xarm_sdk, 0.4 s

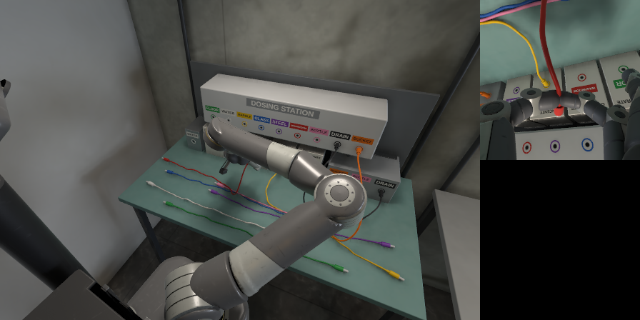R 596 146 995, 58 -7 -81, 24 97 8, 0, tips 0 -12 157, 30 95 177, 0 7 160, -30 95 176. Base. Camera -73 -213 1648, 65 40 -65, 50 -86 -2
arm.set_servo_cartesian([596.5, 145.6, 994.9, 174.3, 35.2, 162.9])
arm.set_gripper_position(0)
arm.move_thumb(0.0, -11.9, 157.5)
arm.move_index(30.3, 94.9, 176.5)
arm.move_middle(0.0, 7.3, 160.4)
arm.move_ring(-30.3, 94.6, 176.3)
base.move(0.0, 0.0, 0.0)

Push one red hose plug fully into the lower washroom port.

arm.set_servo_cartesian([622.2, 162.4, 942.7, 175.7, 28.1, 178.9])
arm.move_thumb(0.0, 6.6, 144.6)
arm.move_index(30.3, 94.8, 176.6)
arm.move_middle(0.0, -23.6, 135.5)
arm.move_ring(-30.3, 93.6, 176.3)
base.move(0.2, 0.0, 0.0)
